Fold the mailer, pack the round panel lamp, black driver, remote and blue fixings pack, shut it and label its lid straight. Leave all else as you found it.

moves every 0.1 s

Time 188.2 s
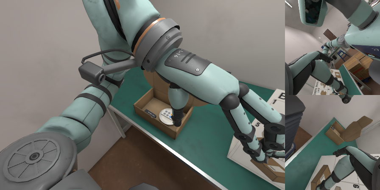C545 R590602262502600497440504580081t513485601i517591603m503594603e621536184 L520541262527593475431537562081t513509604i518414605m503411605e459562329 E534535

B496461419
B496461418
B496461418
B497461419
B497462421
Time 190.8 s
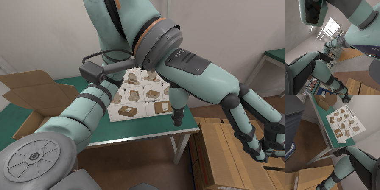C545 R590602263503600497440504580081t513485601i517592603m503594603e623537179 L520541262527593475431537562081t513509604i518414605m503411605e465562329 E534535

L470492535500486500500t500491501i500508500m500510500
L462492541500483500500t500493501i500509500m500512500e439503500
L460494540500482499500t500495500m500505500e440509494
L461496538500482498500t500497500i500501499m500504500e441512488
L460497536499482498500t500497500i500500499e445516483
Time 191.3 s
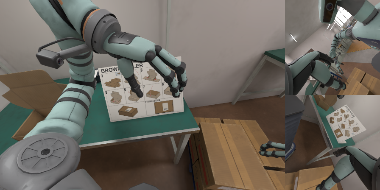C545 R590602262503600497440504580081t513485601i517593603m503594603e623537179 L502538283536592484416540538065t513500605i517424606m503422605e433565327 E534535

L458498534499481496500t499500500i500499500m500501500e451521479
L457500533499481495500t500495500i500503500m500502500e458525477
L456502532499481494500t500499500i500501500m500501500e466528475
L455503532499480494500i500501500e473530475
Ri500501499 L455505530500480493500t500500499i500499500e479530474
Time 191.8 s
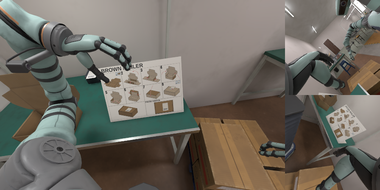C545 R590602263503600497440504580081t513484601i517593603m503594603e623537179 L479538302551586497414551505060t513497605i517425605m503425605e412580314 E534535

Ri500501499 L455507530501480493500e483530475
L456509531501480494500t500499500e488528476
L458511531501481495500e493526478
L460513532501482496500e497523481
L462515534501482497500e501520486
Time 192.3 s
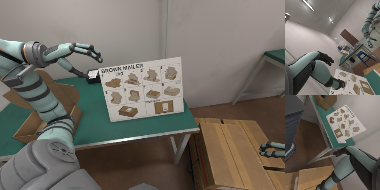C545 R590602263503600497440504580081t513484601i517591604m503594603e623537179 L456544320559579517425561477060t513497605i517425605m503425605e407595302 E534535

L465517536501482499500e504517490
L468518538500483501500e507513494
L472519539499484503500e509509499
L475521541498485505500e511506503
L478522542497486507500e513503507
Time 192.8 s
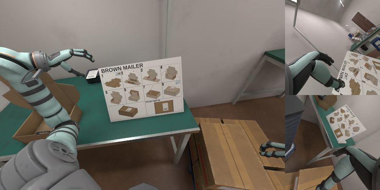C545 R590602263503600497440504580081t513484601i517591604m503594603e623537179 L439555342550580533434560455059t513497605i517425605m503425605e411602299 E534535

L481523543495487507500e515501511
L484524544494488508500e517499514
L486525545493489509500e515496513
L489526544492489510500e513494512
L490528543492490510500
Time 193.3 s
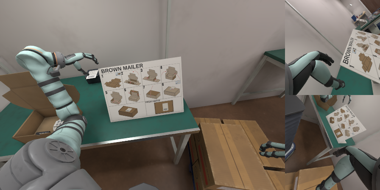C545 R590602263503600497440504580081t513484601i517591604m503594603e623537179 L430570367531590530437543435059t513497605i517425605m503425605e418600306 E534535

L492529543492491510500
L494530543491492510500
L496533541490492509500
L496535539491493509500
L497538536491494509500
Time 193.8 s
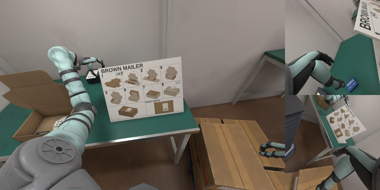C545 R590602263503600496440504580081t513484601i517591603m503594603e623537179 L426588390513598515442520421059t513497605i517425605m503425605e428594315 E534535

L498541533492494508500
L498544528493495507500
Ri500503498 L499547523494496506500
L499550516496497505500
L500548510498498503500
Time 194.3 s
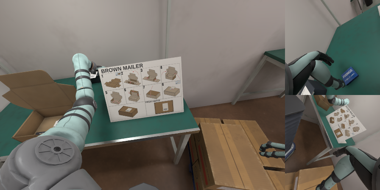C545 R590602263503600497440504580081t513484601i517591603m503594603e623537179 L425614404502600500446501416059t513497605i517425605m503425605e429589318 E534535

L500529505
L500509500
hold
hold
hold
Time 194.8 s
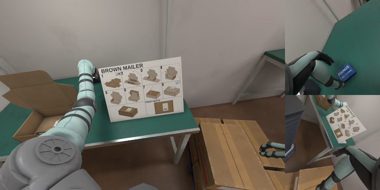C545 R590602263503600497440504580081t513484601i517591603m503594603e623537179 L425622405500600500447500415059t513497605i517425605m503425605e429589318 E534535

hold
L501498499
L503498499
hold
hold
hold
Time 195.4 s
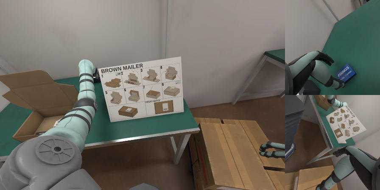C545 R590602263503600497440504580081t513484601i517591603m503594603e623537179 L425622405500600500447500415059t513497605i517425605m503425605e430590318 E534535

L504512497500502500500
L508525495500503500500
L505527496
L502522498
L500511498
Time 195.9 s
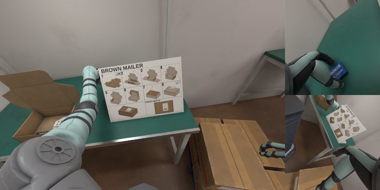C545 R590602263503600496440504580081t513484601i517591603m503594603e623537179 L427633404500600500445500416059t513497605i517425605m503425605e430593316 E534535

L500502498
hold
Lt500501500
Lt500498500i500503500m500503500
Lt500496500i500505500m500505500
hold
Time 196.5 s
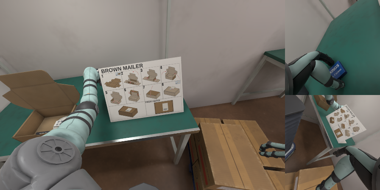C545 R590602263503600497440504580081t513484601i517591603m503594603e623537179 L427634405500600500445501416058t513497605i517427605m503425605e430593316 E534535

Li500505500m500505500
Lt500495500i500505500m500505500
Li500505500
Li500505500m500505500
Lt500495500i500505500m500505500
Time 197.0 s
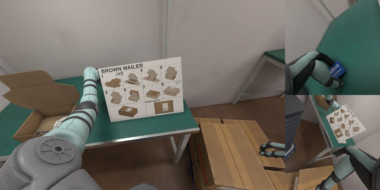C545 R590602263503600497440504580081t513484601i517592603m503594603e623537179 L427634405500600500445500416050t512494604i517435605m503430605e430593317 E534535

Li500505500
Lt500495500i500505500m500505500
Lt500495500i500505500m500505500
Lt500495500i500506500m500504500
Lt500494500i500506500m500504501
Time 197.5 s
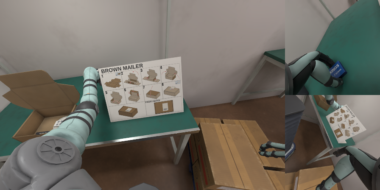C545 R590602263503600497440504580081t513484601i517592603m503594603e623537179 L428634405501600500445501416040t512490604i517439606m503437605e430593317 E534535

Li500507499m500504500
Lt501500500i500502499m500505500
Lt501496500i500505499m500501500
Lt501492499i500507498m500501499
Lt501487498i500510498m500502499
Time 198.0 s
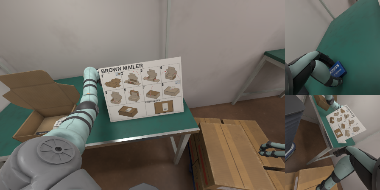C545 R590602263503600497440504580081t513484601i517592603m503594603e623537179 L427634405501600500445501416037t512489604i517440605m503439605e430593317 E534535

Lm501503499
L499500499
hold
hold
L500497498
L500495498
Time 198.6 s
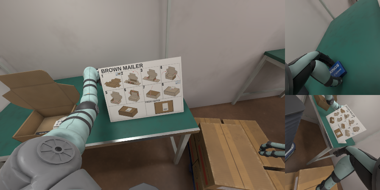C545 R590602263503600497440504580081t513484601i517593603m503594603e623537179 L428634404500600500445500416036t513488604i518441605m504439605e430593316 E534535

L499489499
L499481499
L501468498e504495505
L502456497e505493506
L502451497501500500500e504490507
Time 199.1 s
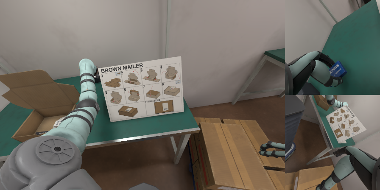C545 R590601262503600497440504580081t513484601i517593603m503594603e623536179 L428618404500600501445501416036t512488604i518441605m504439605e431591317 E534535

L502449497502499499500
L503450496502499498500
L503451495502499498500
L503450495502499498500
L505450494503499498500
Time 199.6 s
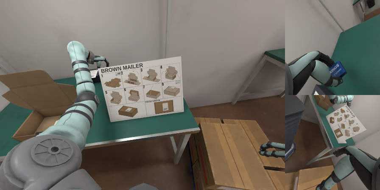C545 R590602262503600497440504580081t513484601i517593603m503594603e623537179 L429591402503600505447506415036t512488604i518441605m504439605e433585321 E534535

L506451493504498497500
L507452491505497497500
L508453489506497496500e512489506
L511454487508496495500
L516459482512494493500
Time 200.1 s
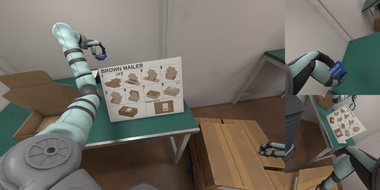C545 R590602263503600496440504580081t513484601i517593603m503594603e623537179 L435567398510598519454521414036t512488604i518441605m504439605e438579324 E534535

L519467479514493492500
L512481486509496495500
L504494495
L500499499
hold
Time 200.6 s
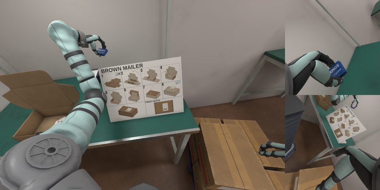C545 R590602263503600497440504580081t513484601i517593603m503594603e623537179 L439560394514594530460533415036t512488604i518441605m504439605e442584323 E534535

hold
L500498498
hold
L500498498
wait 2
B499502503
B497507511
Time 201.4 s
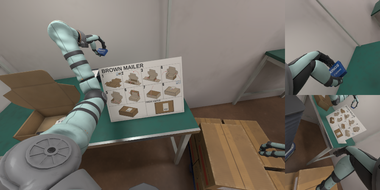C545 R590602263502600497440504580081t513484601i517593603m503594603e623537179 L439560394514594530460533415036t512488604i518441605m504439605e442584324 E534535

B494515523
B490523535
Lt502488499m499504499 B487530546
B484536555
B481541563
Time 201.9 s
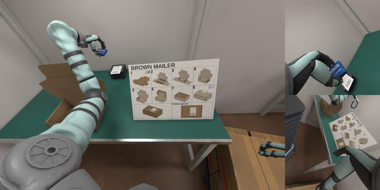C545 R590602262502600496440504580081t513484601i517593603m503594603e624536175 L439560393514594530460533415036t513488604i518441605m503440605e446584324 E534535

B479545570
B477548574
B477549576
B477549575
B477547573
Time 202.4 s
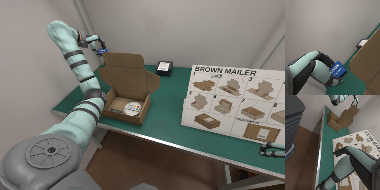C545 R590602262503600496440505580081t513484601i517593603m503594603e626536174 L439560393514594530460533415036t513488605i518441605m503440605e448584323 E534535

B479544569
B481540563
B484536555
B487530546
Lt500488498m501503499 B490523535
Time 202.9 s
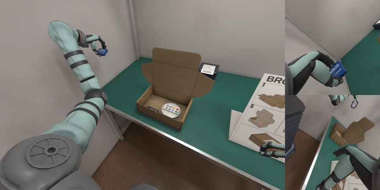C545 R591602262503600496440505580081t513484601i517593603m503594603e625537176 L440560393515594530460533415036t513488605i518441605m503440605e446584323 E534535

B493515523
B497507510
L503496497
hold
hold
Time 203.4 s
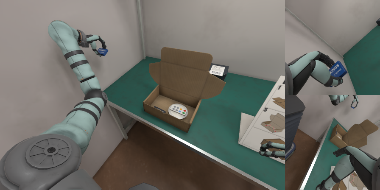C545 R590602263502600497440504580081t513484601i517593603m503594603e623537179 L439560394514594530460533415036t513488604i518441605m504440605e441584324 E534535

hold
hold
hold
hold
hold
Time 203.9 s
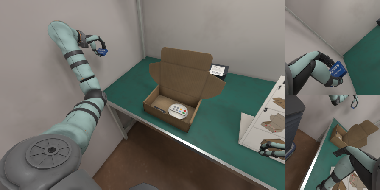C545 R590602263503600497440504580081t513484601i517593603m503594603e623537179 L439560394514594530460533415036t513488604i518441605m504440605e442584323 E534535

L516513492506507497500
L530526486511514494500
L537527483509518494500
L542522481504521497500e518523487
L545519480500524500500e515514492
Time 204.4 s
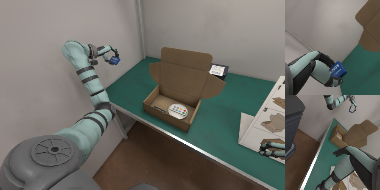C545 R590602263503600497440504580081t513484601i517593603m503594603e623537179 L458572386530589534440546434036t513488604i518441605m504440605e449598317 E534535

L546517480497525502500e509508495
L546516480496525504500e506504497
L546516480495525506500e505501498
L546517480495526508500e505499500
L547516479496526509500e501497503
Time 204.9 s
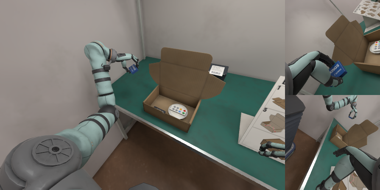C545 R590602263503600497440504580081t513484601i517593603m503594603e623537179 L483582375530595512412533467036t513488604i518441605m504440605e452600315 E534535

L547516479497525510500e500495504
L547517479497525511500
L546518479498525511500e508489507
L545520479499525511500
L544523479500524511500
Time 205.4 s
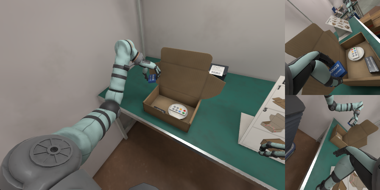C545 R590602263503600497440504580081t513484601i517593603m503594603e623537179 L508594364511599499401511510036t513488604i518441605m504440605e454596318 E534535

L542527480501522510500e523494502
L533534484502518507500e522503496
L522540489502512505500e522512489
L511542494501506503500e518517485
L503541497e511517484
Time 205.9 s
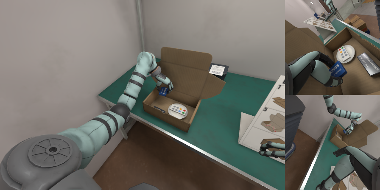C545 R590602262503600497440504580081t513484601i517593603m503594603e623536179 L520615358499600499406500534036t513488604i518441605m504440605e465599314 E534535

L499541498e507517484
L499539499e506514486
L499532499e504510490
L499522499e503506493
L499511499
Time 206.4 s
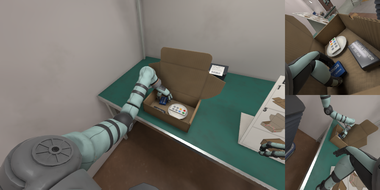C545 R590602263503600497440504580081t513484601i517593603m503594603e623537179 L520633358500600499406500534036t513488604i518441605m504440605e467607307 E534535

L499502499
hold
hold
E498502
Li500507499 E481512
E452530
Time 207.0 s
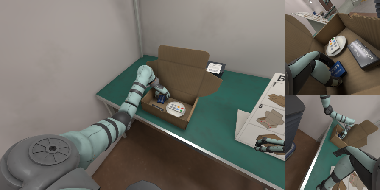C547 R589601266503600497437504577081t513484601i517593603m503594603e625536184 L515632359500600500405500530036t513489604i518441605m504440605e464606306 E532537

E422548
E407557
E415553
E443536
hold
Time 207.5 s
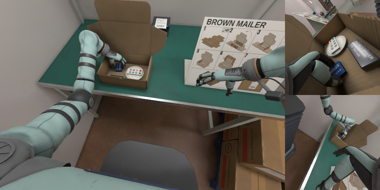C563 R565594300504600498412504546081t513484601i517593603m503594603e630529238 L461625357500600500400500490036t513489604i518441606m504440605e435599288 E509552

hold
hold
hold
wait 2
R499499500500499500500t500503501i501497501m500498501 Lt500490499i500506499m500502500
R499500501500498500500t500504502i500495502m500499500 L499498499500501500500t500496500i500502500m500501500
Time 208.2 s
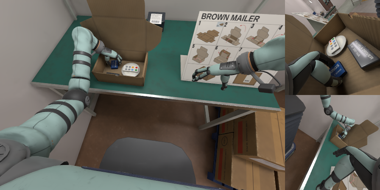C564 R563594302504600498410504544081t513486601i518590604m503594603e630529241 L458625356500600500401500488036t512489604i518441606m504439605e434599287 E507552

R500500501500498500500t500506502i500494502m500498500 L499499499t500501500i500499500m500499500
Rt500503502i500501500m500496502 L500499499t500501500i500499500
Rt500502501i500499501m500499501 L500496498t500501500i500498500m500498500
Rt500499500i500502499 L500489498t500502500i500497500m500497500
Rt500500501m500499501 L500472499t501505500i500494500m500494500
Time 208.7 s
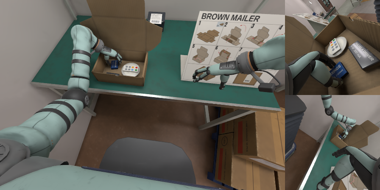C564 R563594302504600498410504542081t513489603i517586605m503591604e630529242 L459622356500600500401500489042t512492604i518438606m504437605e433598287 E507552

L499457499t500506500i500489500m500491500
L499450499t500503500
L497451498500501499500t500499500
L489463493500508498500m500498500
L480477488500515496500e472481505
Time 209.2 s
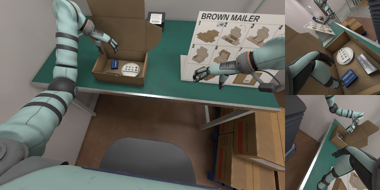C564 R563594302504600498410504542081t513490603i517585605m503590605e630529242 L455599354501600500400501497054t513494604i518428606m504428605e425589292 E507552

L472488485500521495500e464480500
L470495484499522494500e465479498
L480498489499514496500
hold
hold
